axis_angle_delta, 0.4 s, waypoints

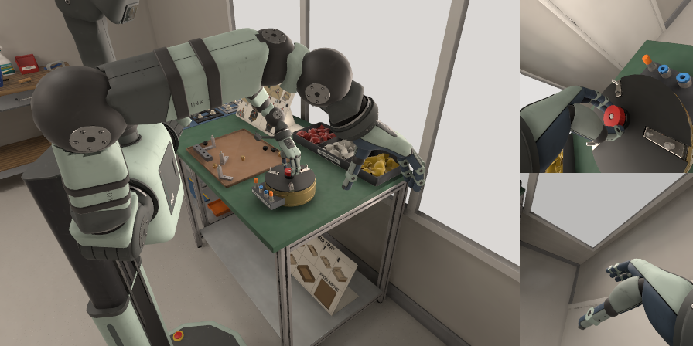R 525 -249 458, 0 0 -100, 100 0 0, 81, tips 13 -10 103, 18 89 104, 3 89 105, -11 90 102. L 458 351 107, 0 0 -100, -49 87 0, 34, tips 13 -16 105, 20 -63 106, 6 -63 106, -8 -36 47. Base. Camera 336 -665 762, 1 84 -54, 100 -6 -7

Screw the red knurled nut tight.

right position: -0.1 0.0 0.0; rotation: 0.28 -0.96 0.02 0.1
left position: -0.1 0.1 0.0; rotation: 0.00 0.01 1.00 49.9; gripper: 4.7; thumb: 0.0 0.7 0.0; index: 0.0 -0.6 0.0; middle: 0.0 -0.6 0.0; ring: 0.0 0.1 0.6
base: 0.0 0.0 0.0
